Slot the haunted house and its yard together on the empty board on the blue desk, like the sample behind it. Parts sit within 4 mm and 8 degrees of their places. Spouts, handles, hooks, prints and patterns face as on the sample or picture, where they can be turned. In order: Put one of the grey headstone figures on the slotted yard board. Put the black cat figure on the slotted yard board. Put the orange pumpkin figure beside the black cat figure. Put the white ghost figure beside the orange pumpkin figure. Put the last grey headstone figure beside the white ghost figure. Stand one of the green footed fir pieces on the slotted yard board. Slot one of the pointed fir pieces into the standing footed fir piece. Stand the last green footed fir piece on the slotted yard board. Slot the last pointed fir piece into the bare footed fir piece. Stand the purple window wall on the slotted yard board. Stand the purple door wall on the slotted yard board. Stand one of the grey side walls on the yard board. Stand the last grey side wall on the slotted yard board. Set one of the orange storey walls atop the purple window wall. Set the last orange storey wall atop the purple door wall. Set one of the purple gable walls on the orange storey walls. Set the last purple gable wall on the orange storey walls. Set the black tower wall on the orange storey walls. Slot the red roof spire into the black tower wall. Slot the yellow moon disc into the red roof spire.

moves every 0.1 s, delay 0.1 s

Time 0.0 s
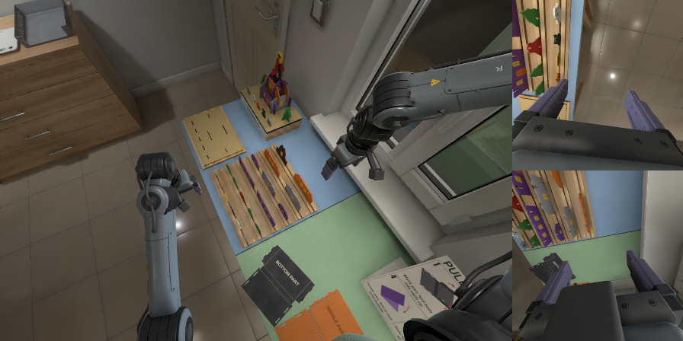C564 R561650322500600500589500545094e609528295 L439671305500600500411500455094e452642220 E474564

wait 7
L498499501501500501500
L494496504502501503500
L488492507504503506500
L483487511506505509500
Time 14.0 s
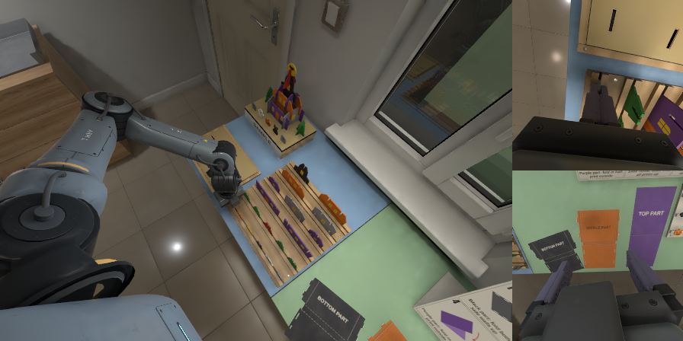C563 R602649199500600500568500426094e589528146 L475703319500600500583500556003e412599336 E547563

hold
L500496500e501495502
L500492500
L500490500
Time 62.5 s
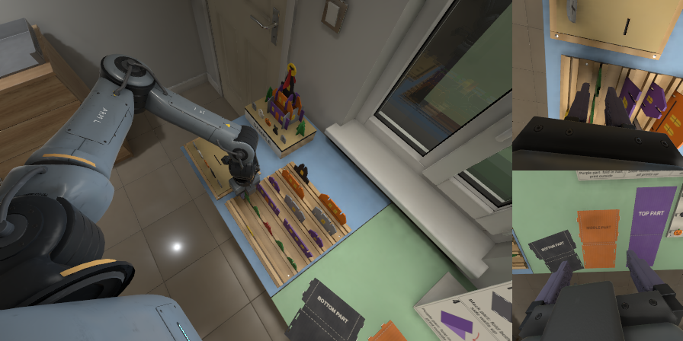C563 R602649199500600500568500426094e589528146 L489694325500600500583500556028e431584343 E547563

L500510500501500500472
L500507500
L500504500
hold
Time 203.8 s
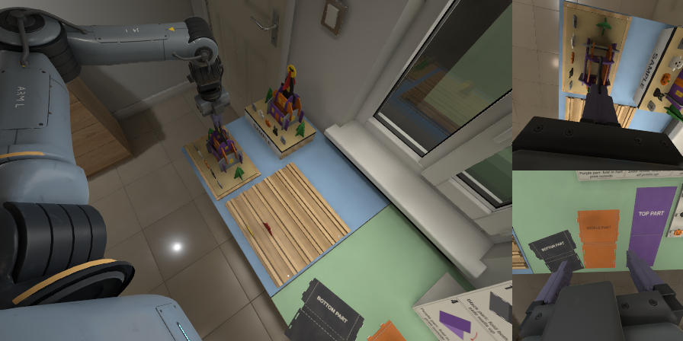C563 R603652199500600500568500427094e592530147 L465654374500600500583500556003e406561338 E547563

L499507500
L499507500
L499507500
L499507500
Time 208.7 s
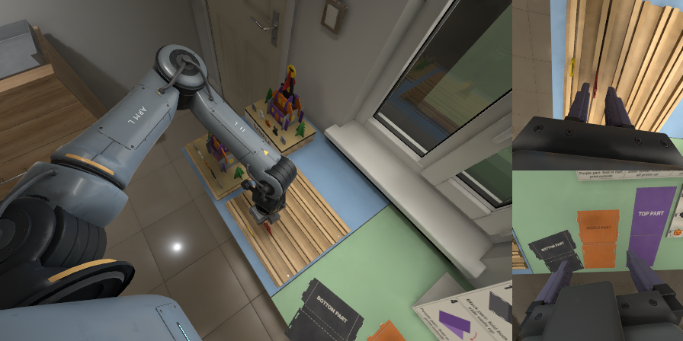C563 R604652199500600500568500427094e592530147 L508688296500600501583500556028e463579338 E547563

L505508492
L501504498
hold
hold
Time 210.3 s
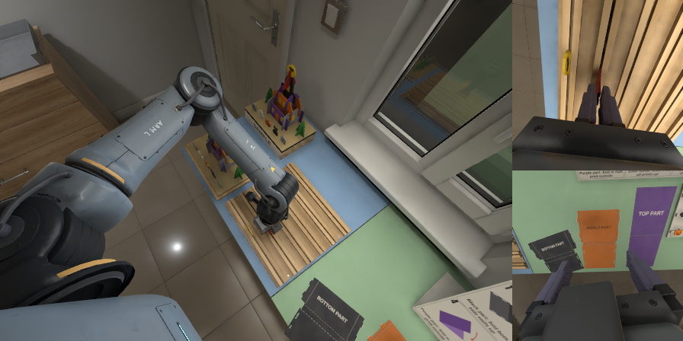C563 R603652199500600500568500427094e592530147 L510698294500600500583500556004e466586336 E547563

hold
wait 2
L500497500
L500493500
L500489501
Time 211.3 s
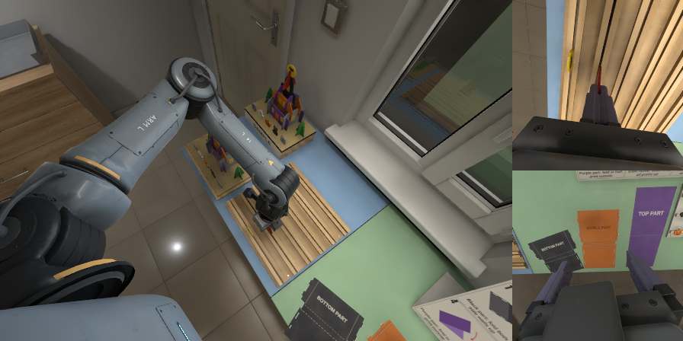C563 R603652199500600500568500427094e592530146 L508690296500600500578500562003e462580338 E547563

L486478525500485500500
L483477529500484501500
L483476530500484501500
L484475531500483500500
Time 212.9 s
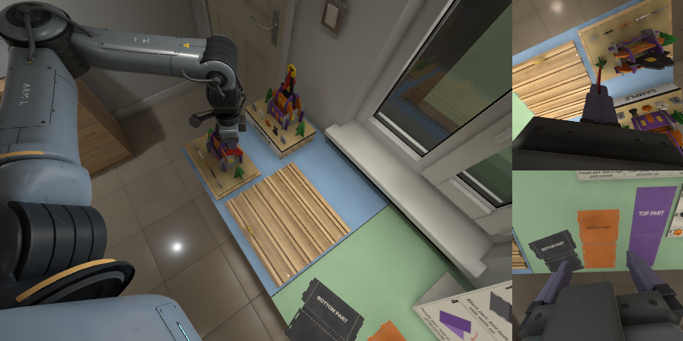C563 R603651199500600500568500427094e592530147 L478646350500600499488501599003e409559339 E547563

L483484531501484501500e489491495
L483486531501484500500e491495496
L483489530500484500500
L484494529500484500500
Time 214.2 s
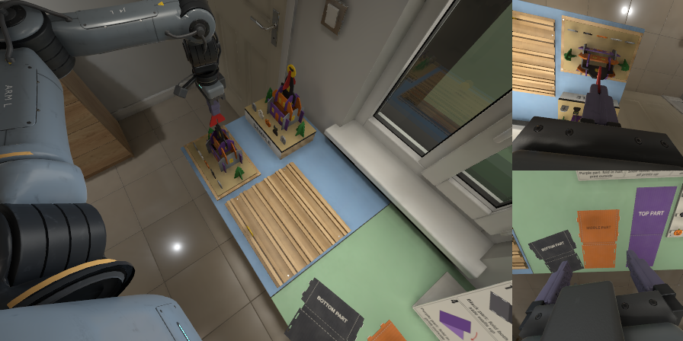C563 R603652199500600500568500427094e592530147 L465639374499600500444500583003e404558337 E547563

L501505500
L500505500
L500505500
L500505500
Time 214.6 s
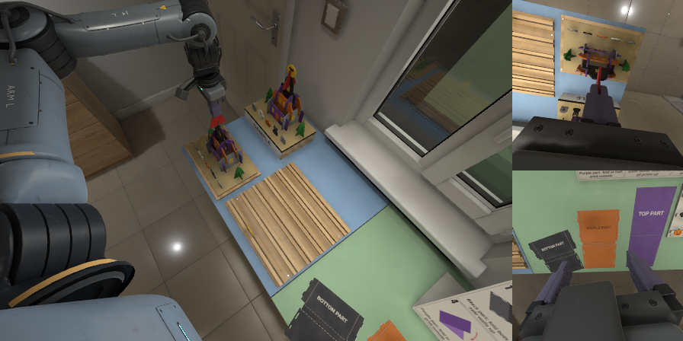C563 R603652199500600500568500427094e592530147 L465642374499600500444500583003e405559337 E547563

L500505500
L500505500
L500506499
L499506499
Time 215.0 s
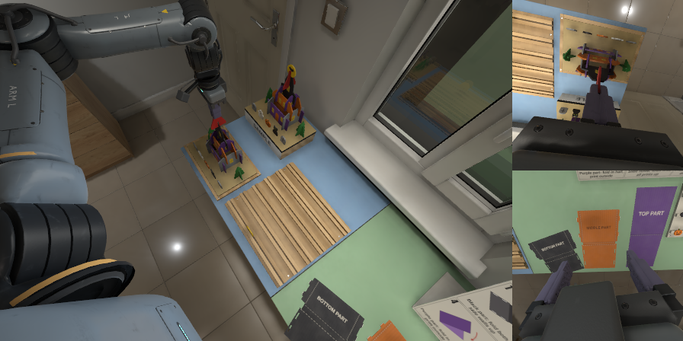C563 R603652199500600500568500427094e592530147 L465644374499600500444500583003e405559337 E547563

L499506499
L500506500
L500506500
L500506500
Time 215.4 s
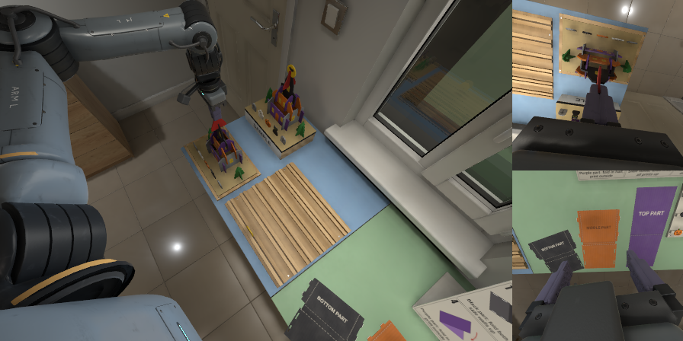C563 R603652199500600500568500427094e592530147 L465646374499600500444500583003e405560337 E547563

L500507500
L500507500
L500506499
L500506499
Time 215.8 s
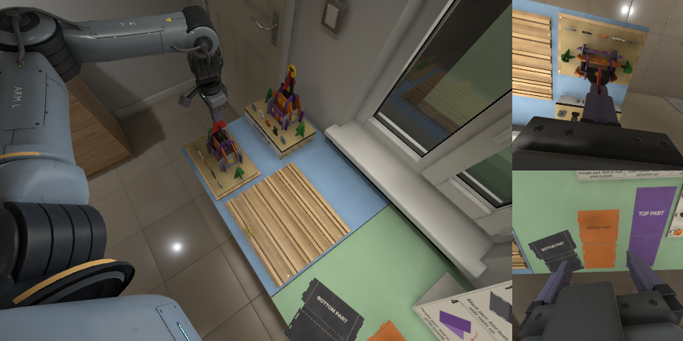C563 R603652199500600500568500427094e592530147 L465648374499600500444500583003e405561337 E547563

L499507499
L499508499
L500507499
L500507499
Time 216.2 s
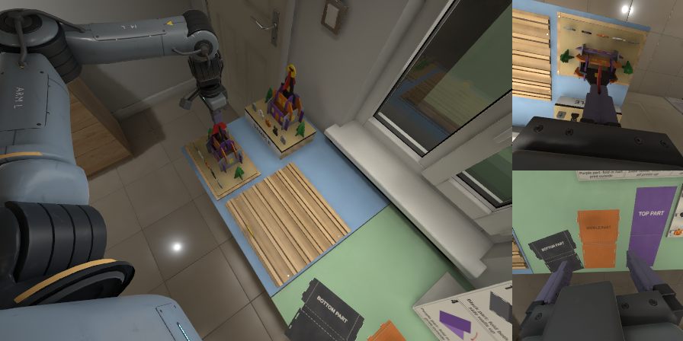C563 R603652199500600500568500427094e592530147 L465650374499600500444500583003e405561338 E547563

L500507499
L500506499e501497500
L500506499
L500506500
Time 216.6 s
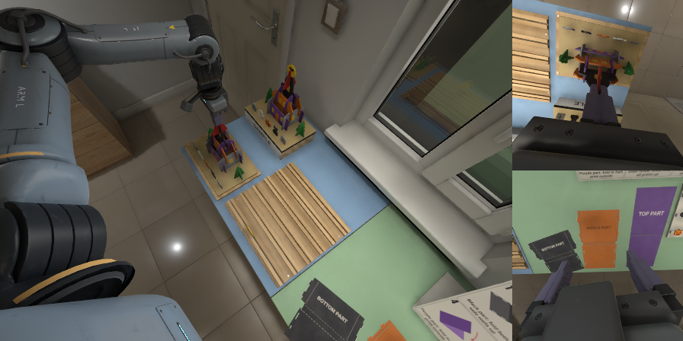C563 R603651199500600500568500427094e591530146 L465653374499600500444500583003e406561338 E547563

L500506499
L500506499
hold
hold
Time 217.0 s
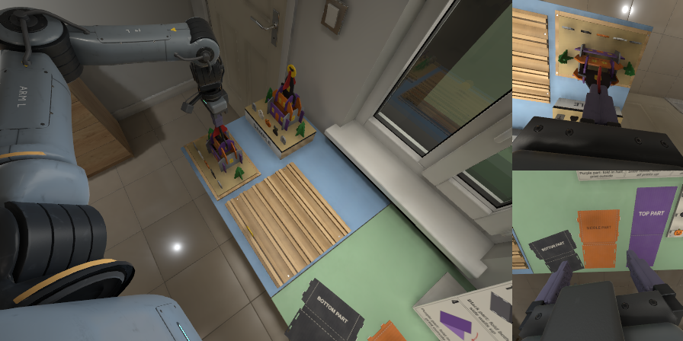C563 R603651199500600500568500427094e592530146 L465654374499600500444500583003e406561338 E547563

hold
L500503499500500500525
L500502499
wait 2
L500501500
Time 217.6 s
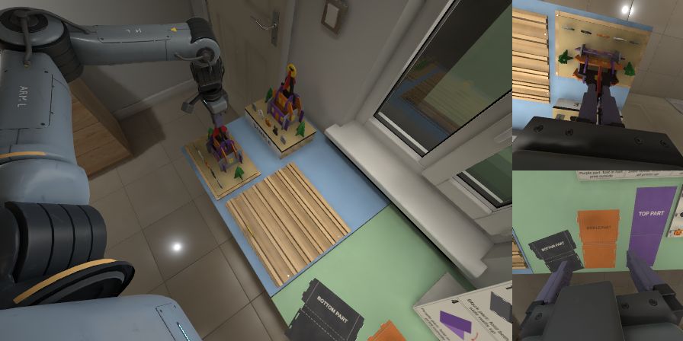C563 R603651199500600500568500427094e591530146 L465654373499600500443500582024e406561338 E547563

hold
hold
hold
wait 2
L500494500
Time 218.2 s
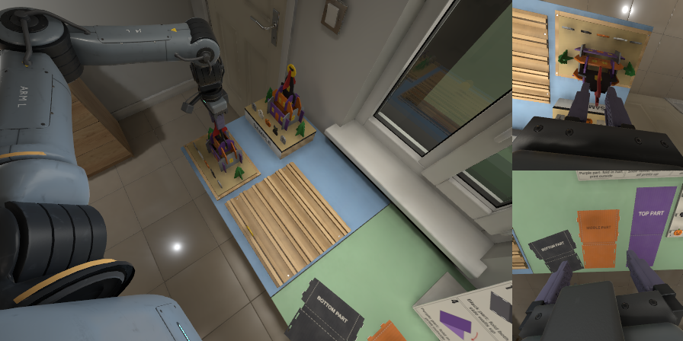C563 R603651199500600500568500427094e591530146 L465654374499600500444500583028e406561338 E547563

L500487500
L500483500
L500483499500501500500
L502487494500505500500
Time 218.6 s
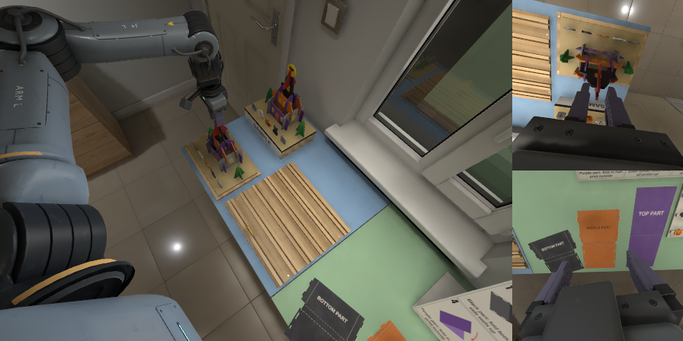C563 R603651199500600500568500427094e591530146 L465647373499600500444500583028e405560337 E547563

L504493488500509500500
L507499480500514500500
L509505472500517500500
L511511467499518500500
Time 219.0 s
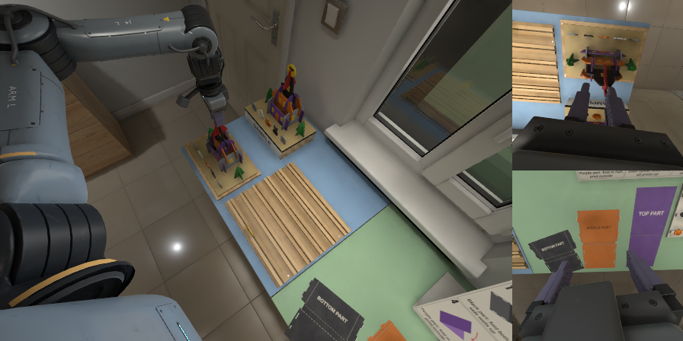C563 R603651199500600500568500427094e591530146 L467646367499600500459499591028e404560337 E547563

L512515466499518500500
L512519466500518500500e505499502
L512523465500518500500
L512525465500517500500
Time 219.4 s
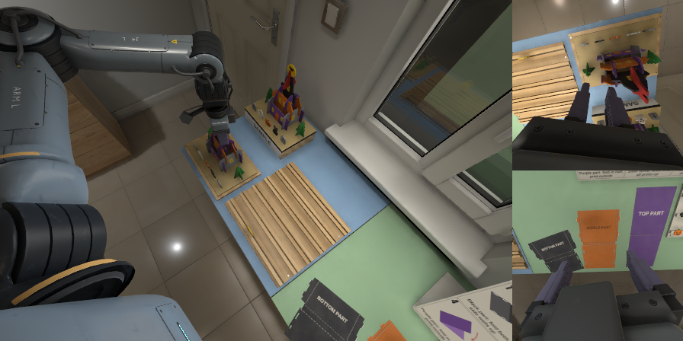C563 R603651199500600500568500427094e591530146 L472653351499600500486500599028e407560338 E547563

L512527465499517500500
L511529465499518499500
L511530465500518499500e518516506
L511530465500518500500
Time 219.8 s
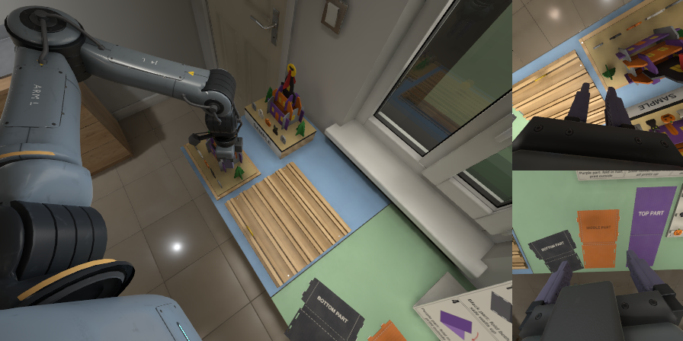C563 R602650199500600500568500426094e589528146 L478664337499600500514500599028e414563342 E547563

L512531465500518500500e523519506
L512531466500518499500e525521504
L511530465499518499500
L512528465500518500500
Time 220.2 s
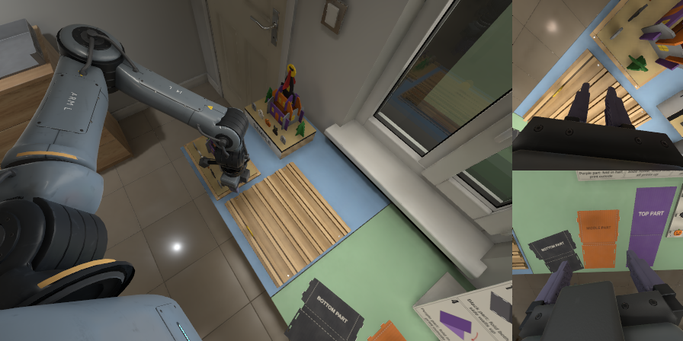C563 R603651199500600500568500427094e591530146 L483680320500600500540500592028e427573343 E547563

L512527466500517500500
L512525465500517499500
L511522466500518499500
L511518468500518500500
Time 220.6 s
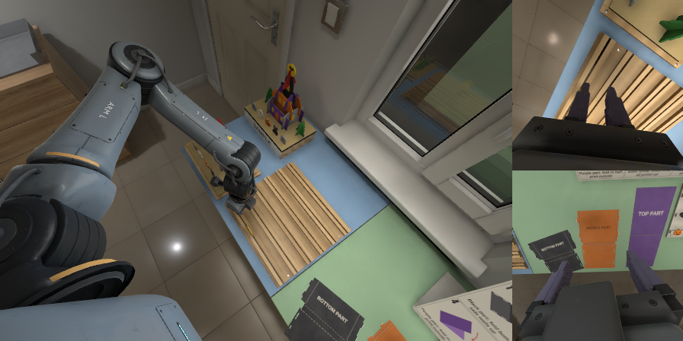C563 R602650199500600500568500426094e589528146 L488690305500600500564500577028e442580344 E547563

L511515470500517500500e532512494
L508510477500515500500e525508494
L504505485500512500500e516504496
L502502493500506500500
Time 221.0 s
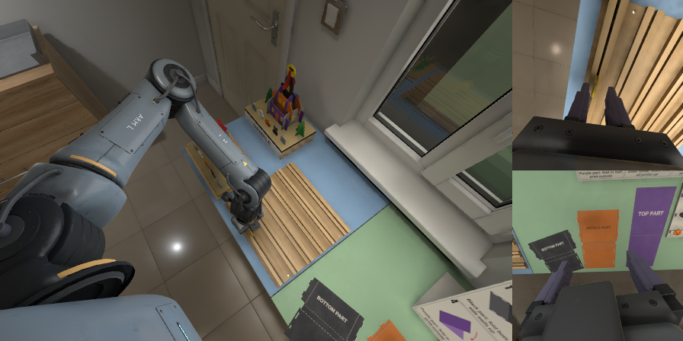C563 R603651199500600500568500427094e592530147 L493698293500600500581500559028e454586340 E547563

hold
hold
hold
L500504501
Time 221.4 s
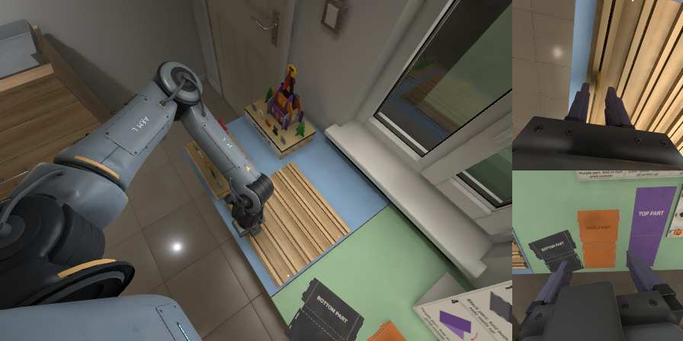C563 R603651199500600500568500427094e592530146 L493698292500600500583500556028e455586339 E547563

L500508501
L499511500
L499511500
L500509500
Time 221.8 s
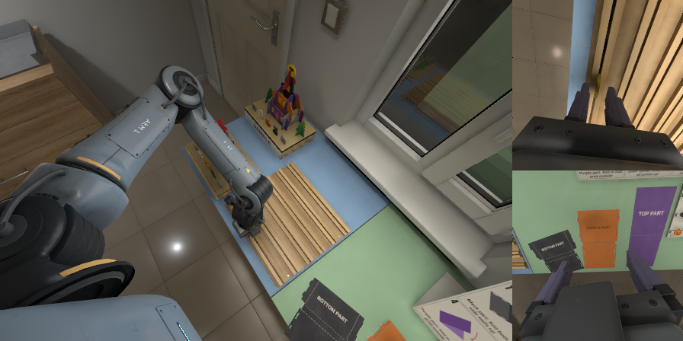C563 R603651199500600500568500427094e592530146 L493702292500600500582500557028e455589339 E547563

L500508500499500500472
L500506500
L500503500
hold
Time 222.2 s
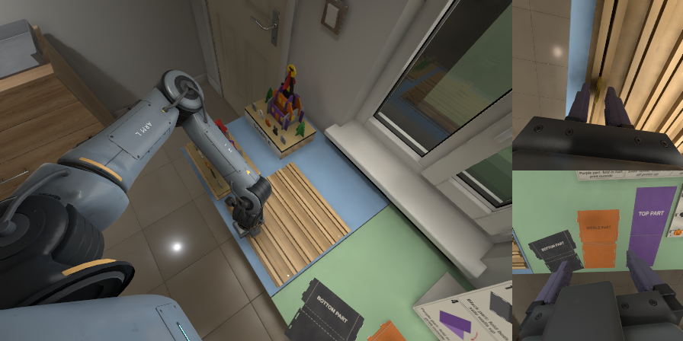C563 R603651199500600500568500427094e592530146 L493705292500600499582500557013e455591338 E547563

hold
hold
L500496500
L500491500
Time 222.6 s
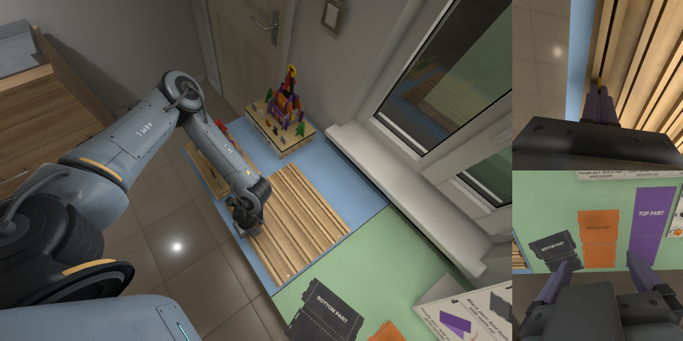C563 R603651199500600500568500427094e592530146 L493704292500600499583500557003e455590338 E547563

L500485501
L500481501
L498477506e494482505
L495474513
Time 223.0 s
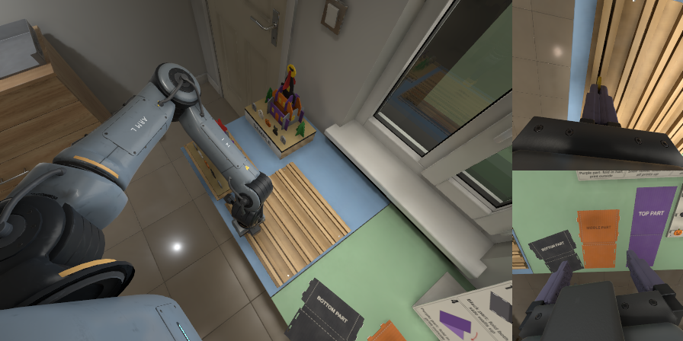C563 R603651199500600500568500427094e592530147 L493696293500600500582500557003e453585340 E547563

L492472523
L490470531
L488468536
L487467538
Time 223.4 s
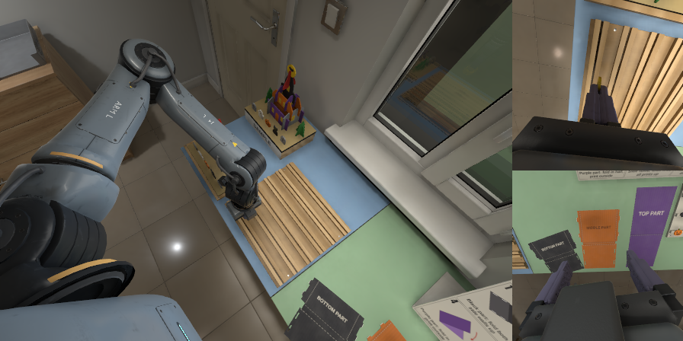C563 R603652199500600500568500427094e592530146 L488682306500600499582500557003e438574343 E547563

L486467538
L487466538e461477497
Re500500500 L487466539
L488467540
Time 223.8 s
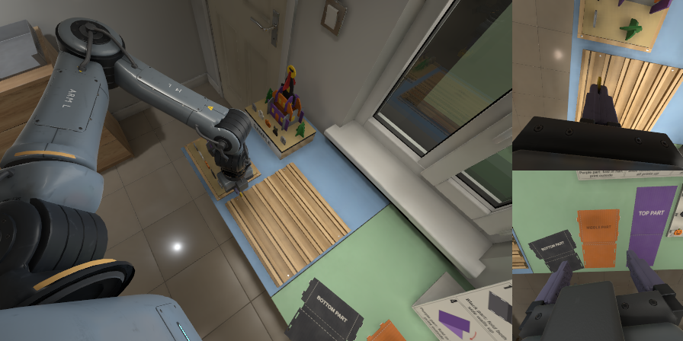C563 R604652199500600500568500427094e592531147 L482668323500600499583500556003e419566342 E547563

L486467538
L487467538e475489492
L488470539e479491493
L487471539e483495494
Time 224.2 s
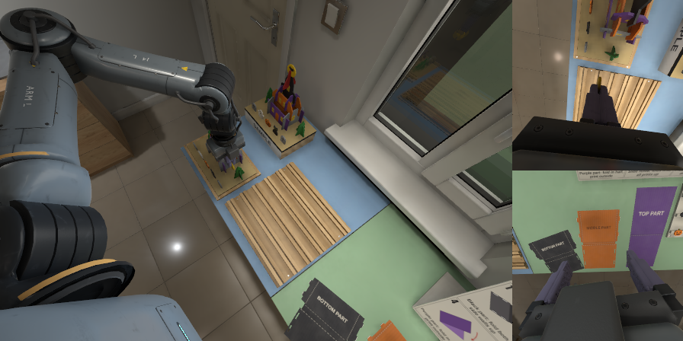C563 R603651199500600500568500427094e591530146 L476652340500600499583500556003e407561338 E547563

L487474539e487495495
L487477539e491495496
L487480538e493496497
L487484538e499495499
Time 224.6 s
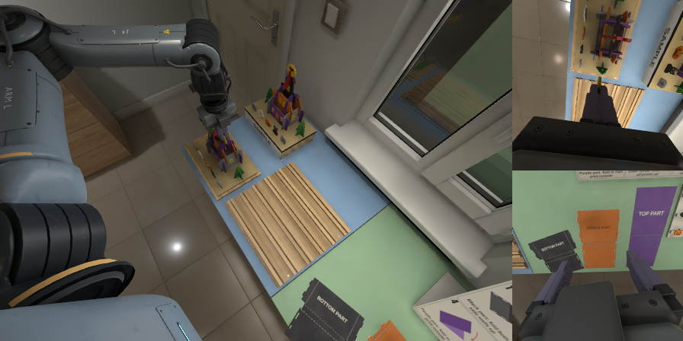C563 R603651199500600500568500427094e591530146 L470641357500600499582500557003e402559336 E547563

L488490537e500496500
L490495533e503497501
L492499525e503498501
L494501517
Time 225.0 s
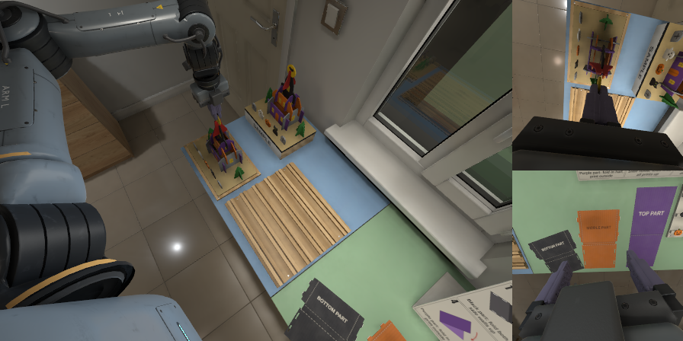C563 R603652199500600500568500427094e592530146 L465639372500600499583500557003e404558336 E547563

L497502509
hold
hold
hold
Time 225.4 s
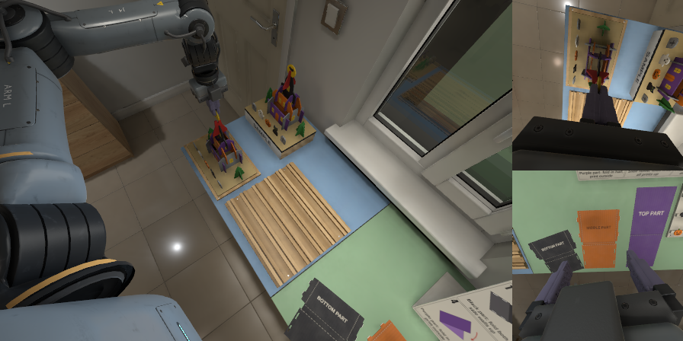C563 R603651199500600500568500427094e592530146 L464639374500600500583500557003e404558337 E547563

hold
L500502499
L500504499
L501505499
L501505500
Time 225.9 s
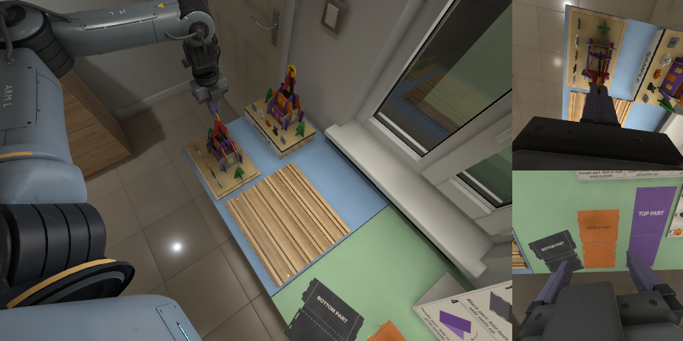C563 R603651199500600500568500427094e592530146 L465641374500600499582500557003e404558337 E547563

L500505500
L500505500
L500505500
L500505500
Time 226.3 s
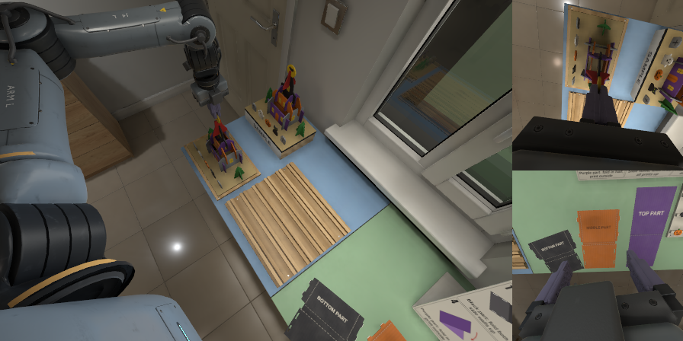C563 R603651199500600500568500427094e592530146 L465643374500600500582500557003e404559337 E547563

L500505500
L500506500
L500506499
L500506499
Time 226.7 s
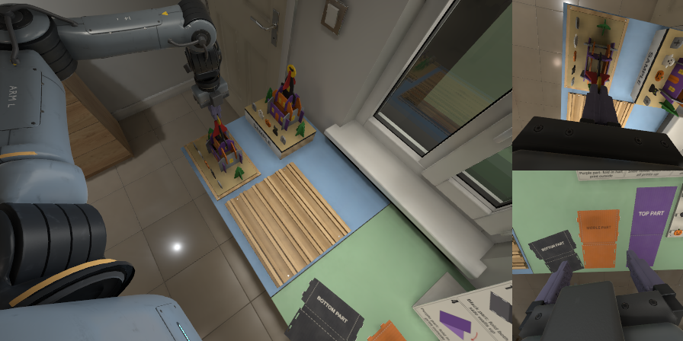C563 R603652199500600500568500427094e592530146 L465645374500600500582500557003e405559337 E547563

L499506499
L499507500
L500508499
L500507498
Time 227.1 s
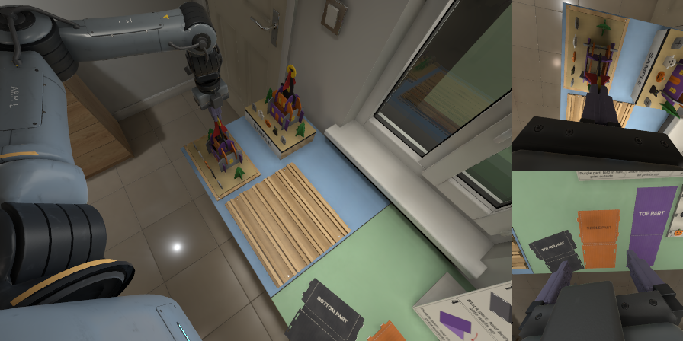C563 R603652199500600500568500427094e592530146 L465647374500600500582500557003e405560337 E547563

L500504499
hold
L500503499
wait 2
L500502499500501500525
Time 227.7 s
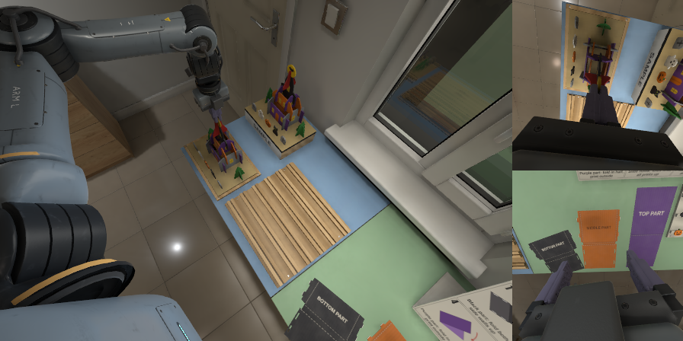C563 R603652199500600500568500427094e592530146 L465648374500600500582500557003e405560337 E547563

hold
L500501499
hold
hold
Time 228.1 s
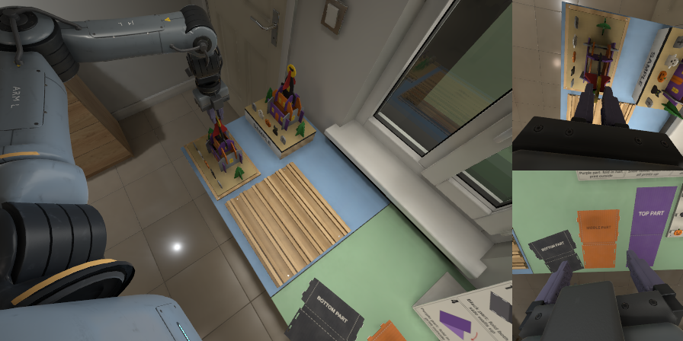C563 R603651199500600500568500427094e592530146 L465648373500600500583500556028e405560337 E547563

hold
hold
hold
L500496500
L500491500
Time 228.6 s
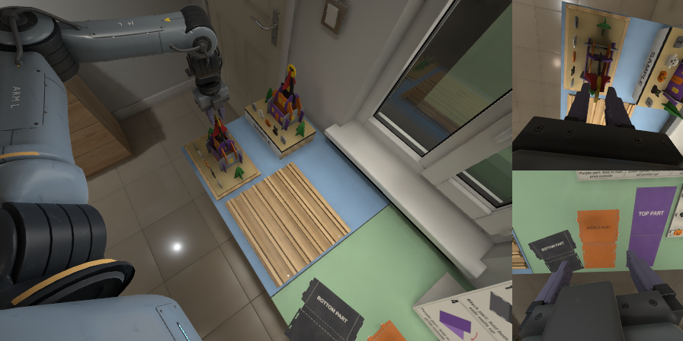C563 R603651199500600500568500427094e592530146 L465647373500600500583500556028e405560337 E547563

L500487500
L499485501
L496486503
L491488506
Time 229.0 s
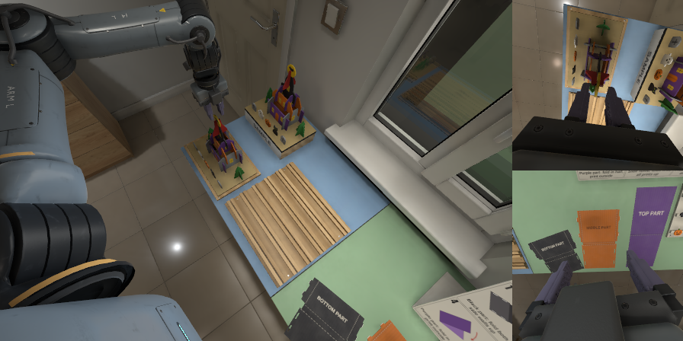C563 R603651199500600500568500427094e592530146 L464641374500600500583500556028e404559337 E547563

L484489510e493492496
L478489513e489491494
L475491516e489493494
L474493516e492493495
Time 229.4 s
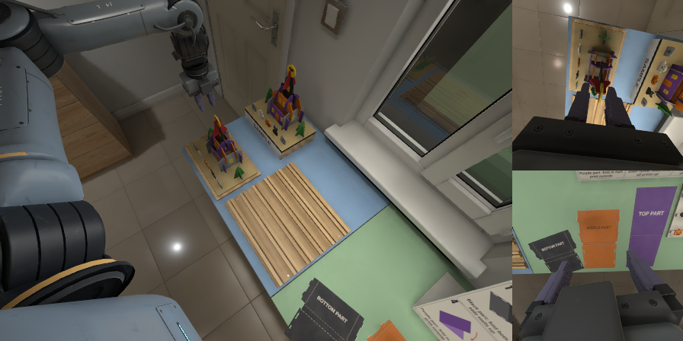C563 R603652199500600500568500427094e592530146 L455636379500600500583500556028e400556334 E547563

L476494516e492494495
L477495514e494495496
L482497511e495498497
L489499508e498500499
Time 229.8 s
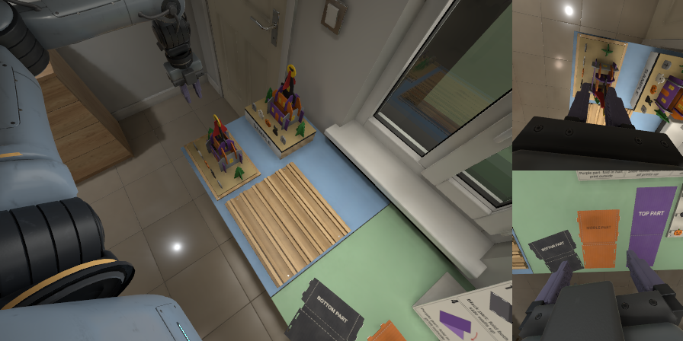C563 R603651199500600500568500427094e592530146 L445634386500600500583500556028e397554333 E547563

L495500504e499499499
hold
hold
hold
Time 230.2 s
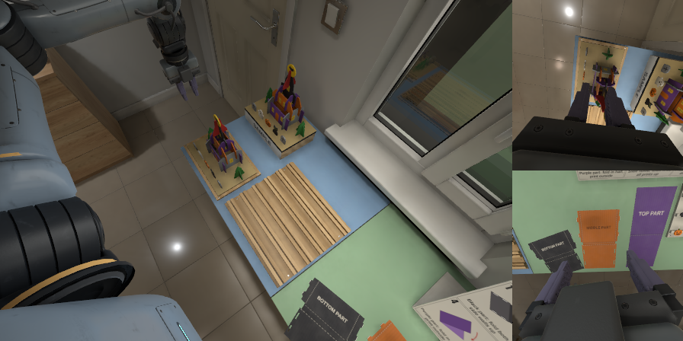C563 R603651199500600500568500427094e591530146 L444634387500600500583500556028e397554333 E547563

L500500500
hold
hold
hold
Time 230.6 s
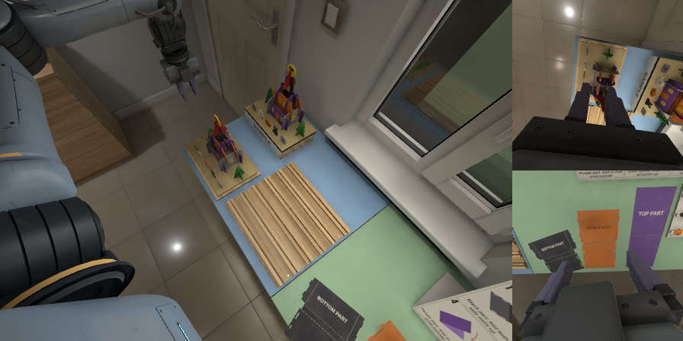C563 R603651199500600500568500427094e592530146 L444634387500600500583500556028e397554333 E547563

hold
hold
